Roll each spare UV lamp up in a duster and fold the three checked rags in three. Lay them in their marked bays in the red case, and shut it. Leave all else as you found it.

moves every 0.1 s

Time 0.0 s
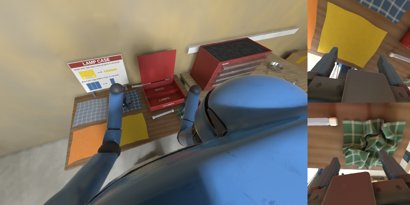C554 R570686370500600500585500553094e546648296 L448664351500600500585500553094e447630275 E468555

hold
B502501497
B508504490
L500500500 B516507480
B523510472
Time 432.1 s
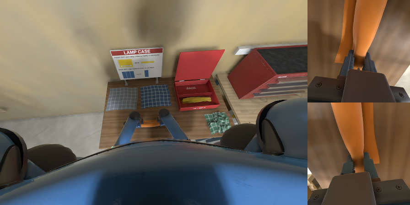C562 R517722315500600495490505599024e555649249 L468722310500600495510495401024e443649238 E494563

R500500499481500498500 L501499499481500498500
R500499499482500498500 L501500499481500499500
R500499499482500497500 L500500499481500499500
R500500499482500498500 L500499499482500498500
R500500499483500498500 L500499499483500498500
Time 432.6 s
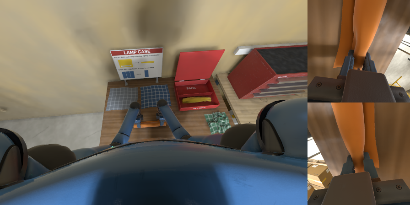C562 R517722315503592460491540591024e546648267 L468722310503592460509460409024e448648257 E494563

R500499498484500498500 L501499498483500499500
R500499499484500498500 L500499499484500499500
R500499499485500498500 L500499499485500498500
R500499499486500498500 L500499499485500498500
R500499500487500499500 L500499500487500499500
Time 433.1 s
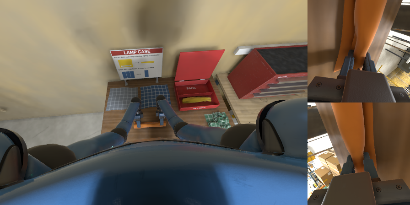C562 R517722314506575435493566575024e540643285 L468722309506575434508434425024e451643277 E494563

R500499500492500499500 L500498500492500499500
hold
hold
hold
hold
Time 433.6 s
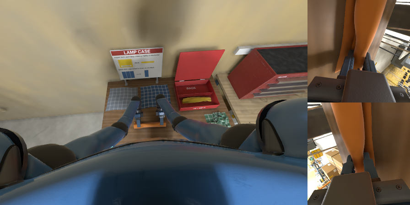C562 R517721314507570429493571570024e538640291 L468721309507570429507429430024e452640282 E494563

hold
L500500500500500500510
L500500500500500500505
hold
hold
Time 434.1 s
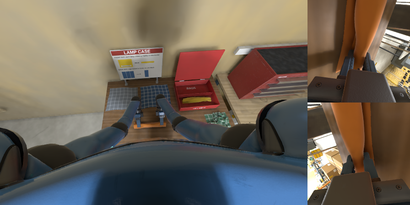C562 R517722314507570429493571570024e538640290 L468721309507571429507429430024e452640282 E494563

hold
hold
hold
hold
L500495504500500500514
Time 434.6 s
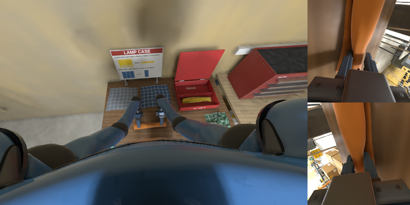C562 R517722314507571430494571570024e538640290 L468721309507570429507429430029e452640282 E494563

L500491508501500500527
L499491509508500501500
L499492506515500502533
L500494500518500502500
L500497497518500502500
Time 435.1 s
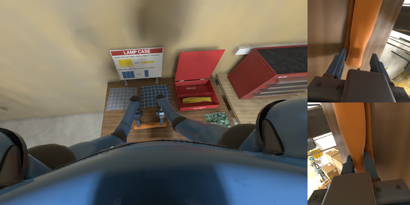C562 R517722314507571429494571570024e538640290 L468717312504585447509447416062e450645270 E494563

L500499497518500502500
L501499498519500501500
L500499498518500501500
L500500498518500502500
L500500498518500502500
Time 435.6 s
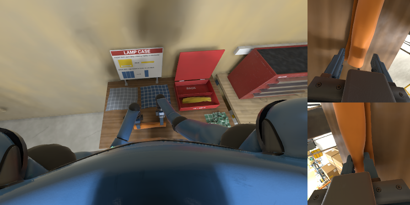C562 R517722314507571429494571570024e538640290 L468717311501598480510480403062e446649248 E494563

L500500497518500502500
L501500497519500502500
L501500497519500502500
L500500498518500501500
L500500498518500501500
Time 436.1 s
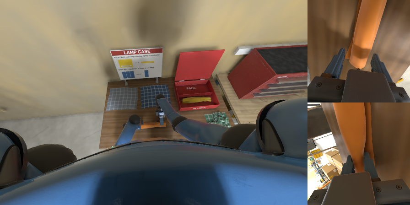C562 R517722314507571430494571570024e538640291 L468717310498599515510515402062e439648230 E494563

L500501498518500502500
L500501498518500502500
L500500498519500502500
L500501497519500502500
L500504499518500502500
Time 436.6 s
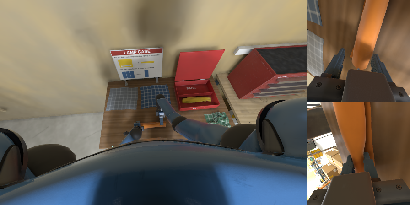C562 R517722314507571430494571570024e538640291 L468717309494587549509549413062e427644219 E494563

L500507502518500502492
L500507504518500501500
L499507505517500501500
L499506505511500501500
L500505505504500500492
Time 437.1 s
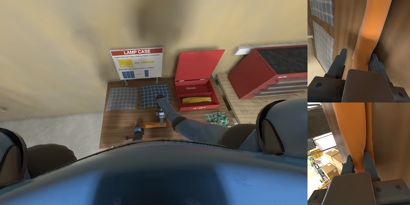C562 R517722314507571430494571570024e538641291 L468721311493571570507570429050e420643221 E494563

L500503504501500500492
L500502503500500500492
L500501502500500500492
L500500502500500500495
hold
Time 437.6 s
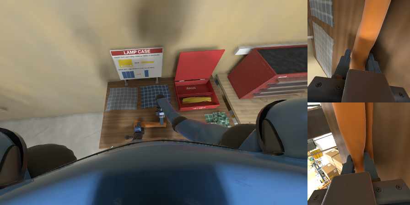C562 R517722314507571430494571570024e538640290 L468722312493571570507570429037e422643220 E494563

R500499499
hold
hold
hold
L499500500500500500492
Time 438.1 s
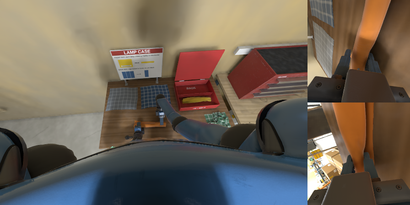C562 R517722314507571430494571570024e538641290 L468721312493571570507570429037e422643221 E494563

hold
hold
hold
hold
L500500500500500500492
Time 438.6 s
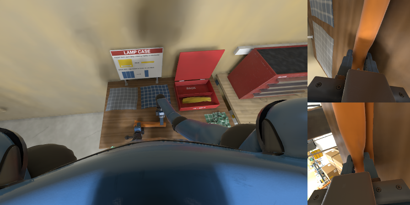C562 R517721314507571430494571570024e538641291 L468721312493571570507570429025e421643221 E494563

hold
L501499500500500500492
hold
hold
L500500501
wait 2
R500500499500499500510
R500500499500499500505
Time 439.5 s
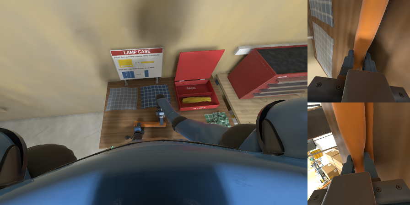C562 R517721314507571429494571570024e538640291 L468722312493571570506570429024e421643221 E494563

hold
hold
hold
hold
hold
hold
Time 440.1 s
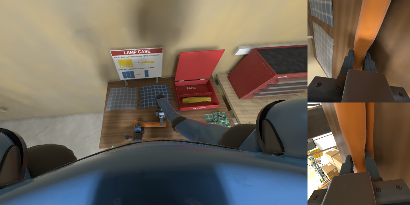C562 R517722314507571429494571570029e538641290 L468721312493571570507570429024e422643221 E494563

R500495505500500500514
R499491509502500501526
R499491508508500501500
R500492505515500501533
R500494501518500502500
